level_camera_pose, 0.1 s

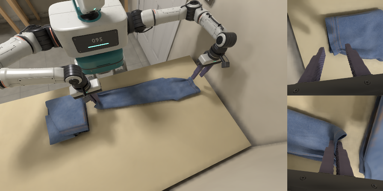R -197 706 322, 12 99 4, -94 13 -33, 6. L 376 644 479, -5 100 -2, -93 -5 -37, 50. Base. Camera 1521, 8 89 46, 100 -9 0
R451676330512599504406513467006 L594661370495600498407495463050 B500500500

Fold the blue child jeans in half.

R452673331511599504406512467001
